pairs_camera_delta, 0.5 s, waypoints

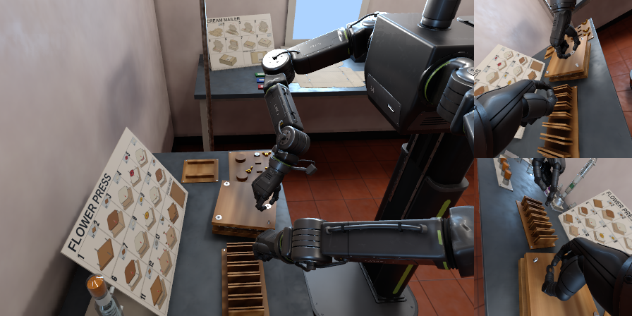R 85 139 882, 0 78 62, -76 40 -51, 7, tips 15 24 91, 15 51 92, 6 37 54, -8 35 49, -18 35 44. L 81 231 704, 0 79 61, 60 48 -63, 0, tips 28 -66 79, 24 -93 101, 4 -33 54, -8 -32 50, -18 -31 46. Base. Camera 736, 0 -79 -61

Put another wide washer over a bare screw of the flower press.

R: position x=+5 y=+29 z=-15 rotation rx=-0.6 ry=-1.2 rz=-1.1 grip=-7 thumb thumb_x=+0 thumb_y=+4 thumb_z=-2 index index_x=+1 index_y=-5 index_z=-2 middle middle_x=+0 middle_y=+0 middle_z=+1 ring ring_x=+0 ring_y=+0 ring_z=+0 little little_x=+0 little_y=+0 little_z=+0 | L: position x=+0 y=-1 z=+1 thumb thumb_x=+0 thumb_y=-1 thumb_z=+0 index index_x=+0 index_y=+0 index_z=+0 middle middle_x=+0 middle_y=+0 middle_z=+0 ring ring_x=+0 ring_y=+0 ring_z=+0 little little_x=+0 little_y=+0 little_z=+1 | base forward=+0 left=+0 turn_left=+0.0
